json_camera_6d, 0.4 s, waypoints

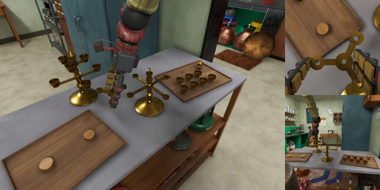R -106 0 611, -32 78 54, -22 -61 76, 85. Camera 1348, -2 -78 -63
{"arm": {"position": [-0.106, 0.000, 0.611], "rotation": [-0.924, -0.122, -0.363, -0.217, -0.615, 0.758], "gripper": 0.085}}

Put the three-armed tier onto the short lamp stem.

{"arm": {"position": [-0.002, -0.106, 0.634], "rotation": [-0.934, -0.160, -0.320, -0.157, -0.619, 0.770], "gripper": 0.076}}
